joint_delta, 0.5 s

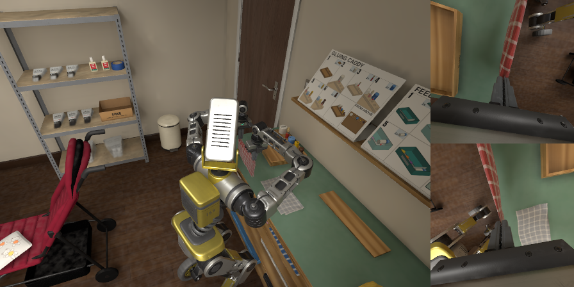R joints 104 -1 -84 88 102 -91 20, 359 111 184, 3 9 -100, 95 -32 0, 2. L joints 93 61 -73 101 95 -109 -68, 427 311 183, 0 0 -100, -95 32 0, 2. Torso joints 307. Base. Camera -441 -646 1093, 46 65 -60, 82 -57 0

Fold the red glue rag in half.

R499504501503500500499498 L500497499498499499501499 B500500528
